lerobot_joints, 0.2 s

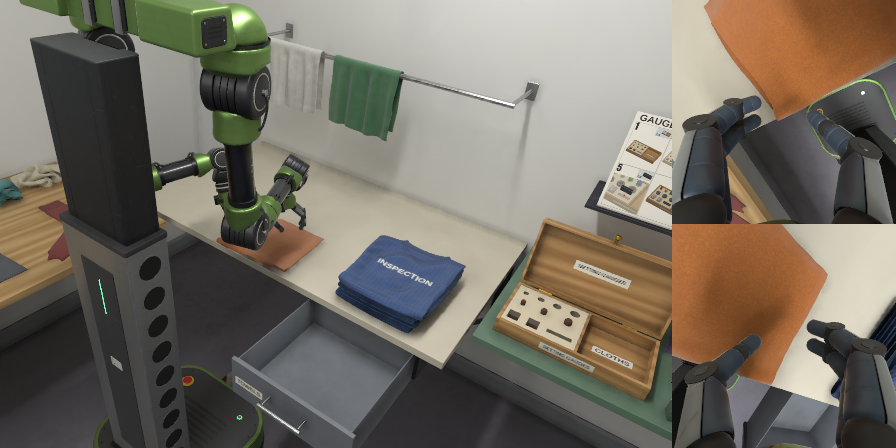R joints -17 -1 99 25 -100 69, 467 -90 906, 29 -14 -95, 59 -76 29, 50, tips 0 -34 145, 12 33 146, -12 33 147. L joints -25 -15 113 24 -96 77, 359 80 906, 28 15 -95, -58 -76 -29, 50, tips 0 34 146, 12 -33 147, -12 -33 147. Torso joints 758. Base. Camera -704 -974 1854, 72 44 -53, 56 -83 8
{"right_j1.pos": -16.6, "right_j2.pos": -0.7, "right_j3.pos": 99.4, "right_j4.pos": 24.5, "right_j5.pos": -100.0, "right_j6.pos": 68.7, "right_grip.pos": 40, "right_thumb_x.pos": 0.0, "right_thumb_y.pos": -34.4, "right_thumb_z.pos": 145.4, "right_index_x.pos": 11.5, "right_index_y.pos": 33.0, "right_index_z.pos": 146.4, "right_middle_x.pos": -11.5, "right_middle_y.pos": 32.9, "right_middle_z.pos": 146.6, "left_j1.pos": -25.1, "left_j2.pos": -15.4, "left_j3.pos": 113.3, "left_j4.pos": 24.2, "left_j5.pos": -95.8, "left_j6.pos": 77.2, "left_grip.pos": 40, "left_thumb_x.pos": 0.0, "left_thumb_y.pos": 34.2, "left_thumb_z.pos": 145.9, "left_index_x.pos": 11.5, "left_index_y.pos": -32.9, "left_index_z.pos": 146.8, "left_middle_x.pos": -11.5, "left_middle_y.pos": -33.1, "left_middle_z.pos": 146.7, "t1.pos": 757.9, "forward.pos": 0.0, "left.pos": 0.0, "turn_left.pos": 0.0}

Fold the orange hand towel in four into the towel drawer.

{"right_j1.pos": -15.9, "right_j2.pos": 3.7, "right_j3.pos": 94.6, "right_j4.pos": 28.5, "right_j5.pos": -96.8, "right_j6.pos": 78.1, "right_grip.pos": 40, "right_thumb_x.pos": 0.0, "right_thumb_y.pos": -34.2, "right_thumb_z.pos": 145.1, "right_index_x.pos": 11.5, "right_index_y.pos": 32.9, "right_index_z.pos": 146.4, "right_middle_x.pos": -11.5, "right_middle_y.pos": 32.7, "right_middle_z.pos": 146.6, "left_j1.pos": -24.5, "left_j2.pos": -14.0, "left_j3.pos": 112.3, "left_j4.pos": 27.7, "left_j5.pos": -92.4, "left_j6.pos": 87.1, "left_grip.pos": 40, "left_thumb_x.pos": 0.0, "left_thumb_y.pos": 34.3, "left_thumb_z.pos": 146.2, "left_index_x.pos": 11.5, "left_index_y.pos": -33.2, "left_index_z.pos": 147.3, "left_middle_x.pos": -11.5, "left_middle_y.pos": -33.4, "left_middle_z.pos": 146.9, "t1.pos": 757.9, "forward.pos": -0.1, "left.pos": 0.1, "turn_left.pos": 0.0}
